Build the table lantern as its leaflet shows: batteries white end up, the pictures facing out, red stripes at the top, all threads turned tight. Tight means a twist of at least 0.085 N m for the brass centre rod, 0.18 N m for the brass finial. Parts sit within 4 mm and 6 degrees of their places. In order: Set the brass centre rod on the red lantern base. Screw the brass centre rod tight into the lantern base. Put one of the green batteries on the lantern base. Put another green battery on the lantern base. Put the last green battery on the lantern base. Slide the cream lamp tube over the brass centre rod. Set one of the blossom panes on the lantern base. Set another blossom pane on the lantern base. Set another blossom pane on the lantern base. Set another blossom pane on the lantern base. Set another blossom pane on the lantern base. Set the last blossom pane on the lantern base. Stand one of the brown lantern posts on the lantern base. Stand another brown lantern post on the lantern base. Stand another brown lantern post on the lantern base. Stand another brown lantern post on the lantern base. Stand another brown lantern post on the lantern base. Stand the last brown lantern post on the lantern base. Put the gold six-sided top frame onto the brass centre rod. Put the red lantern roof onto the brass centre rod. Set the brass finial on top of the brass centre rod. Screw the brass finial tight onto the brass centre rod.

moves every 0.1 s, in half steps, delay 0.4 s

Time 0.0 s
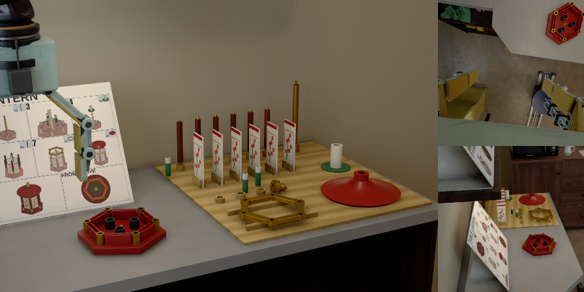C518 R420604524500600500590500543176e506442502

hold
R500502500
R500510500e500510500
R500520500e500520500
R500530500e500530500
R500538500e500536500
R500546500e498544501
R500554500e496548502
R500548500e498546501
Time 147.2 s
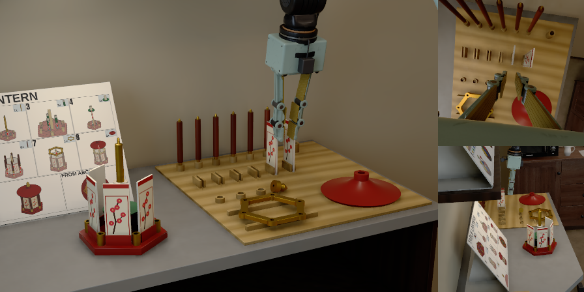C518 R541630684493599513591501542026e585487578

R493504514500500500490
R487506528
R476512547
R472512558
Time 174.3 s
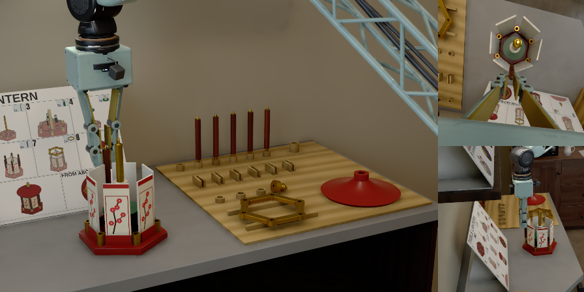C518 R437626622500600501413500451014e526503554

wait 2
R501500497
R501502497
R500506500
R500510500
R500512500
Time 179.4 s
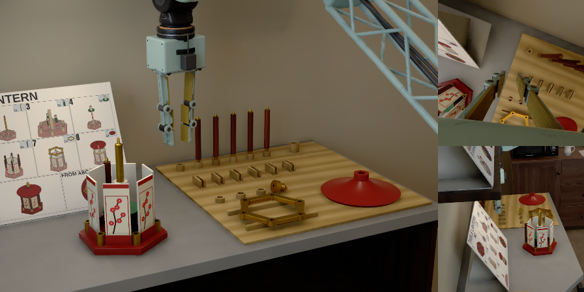C518 R476630679500600500589500545036e545517587

R510510540502514499500
R501506517
hold
hold
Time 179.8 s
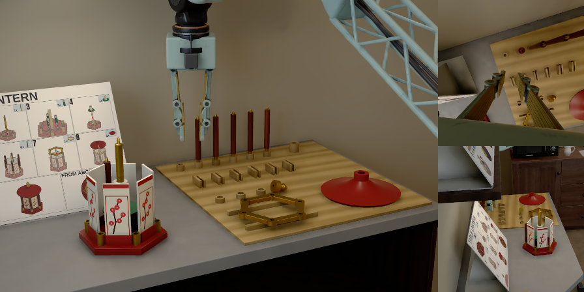C518 R484632692500600499600500494036e548527597

hold
hold
R500502509500500500492
R502504519
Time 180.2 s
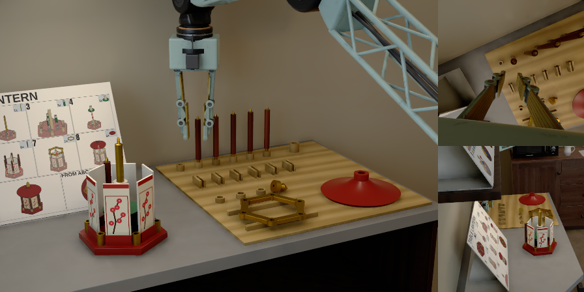C518 R485633696500600500600500492036e548529598

R505510533
R504512540
R503512539
R501510526
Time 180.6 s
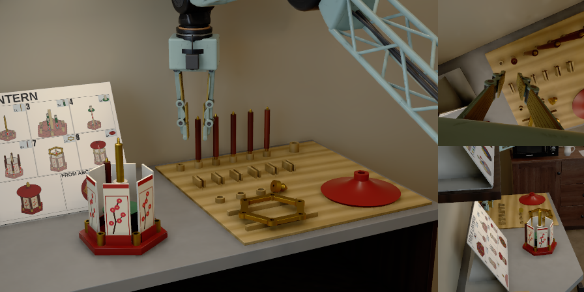C518 R485633697500600500600500492035e547531599

R502504513
R501502506
hold
hold
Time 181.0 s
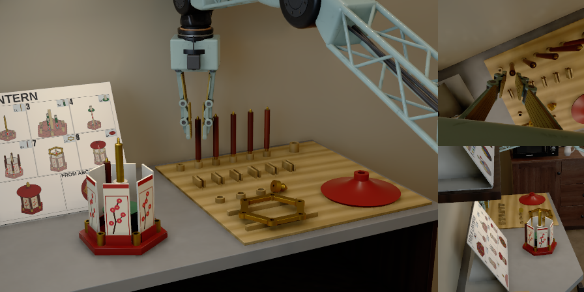C518 R485635704500600499600500492028e547539604

R500500500502500499472
hold
hold
R500500500
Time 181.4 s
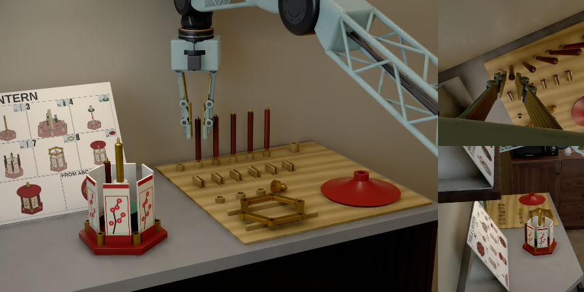C518 R485635705500600500600500492028e547542605

hold
hold
hold
hold
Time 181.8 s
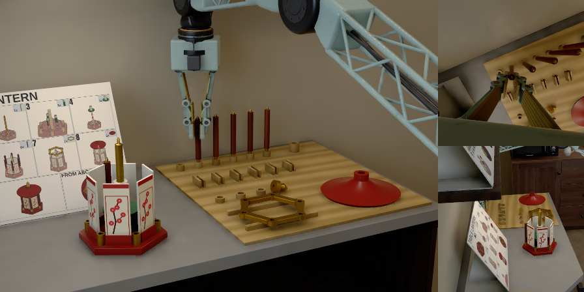C518 R485635705500600500600500492014e547541605

R500482500
R497466495500502500500
R487462464500514500500
R475474428500526500500
R462482396500536500500
R454484380500542500500
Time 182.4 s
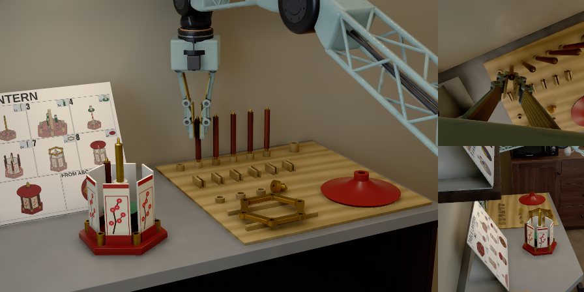C518 R485633705500600500600500492014e547540604

R448488376497546499500
R442490382497546499500
R431492387496546500500
R422490391496546500500
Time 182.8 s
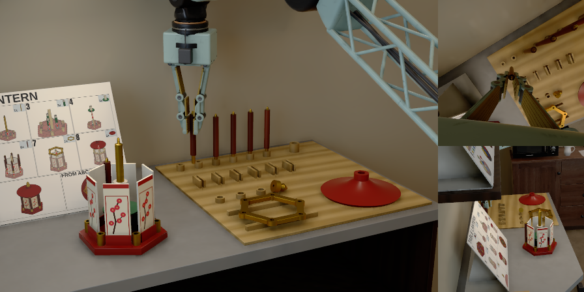C518 R481629693500600501597501476014e546526595

R414490397496546500500
R409492402496546502500
R403494407498546501500
R402492409498544501500
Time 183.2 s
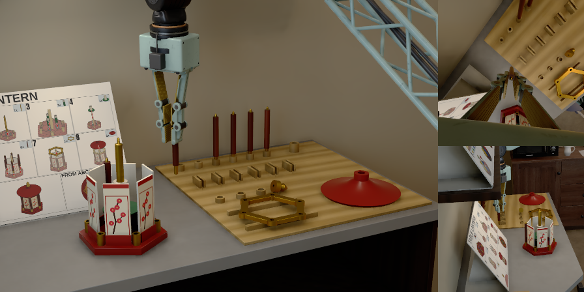C518 R467627665500600502581501441014e539509575

R400492410498544501500
R400494410498546501500
R402494409499546503500
R405492408499546503500
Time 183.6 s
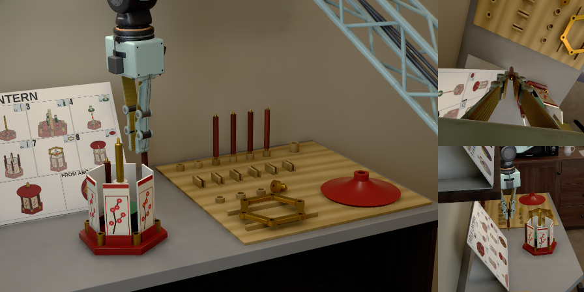C518 R448625644501600501557501418014e529509565

R413490400499546503500
R431494398499542503500
R487504413499530503500
R542512438497516504500
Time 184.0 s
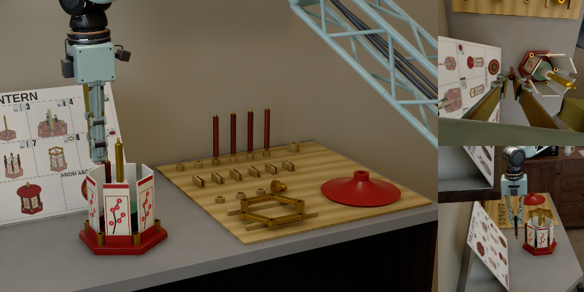C518 R428623625501600501527501404014e518512555

R558514468
R543510488
R522508500496500497500
hold
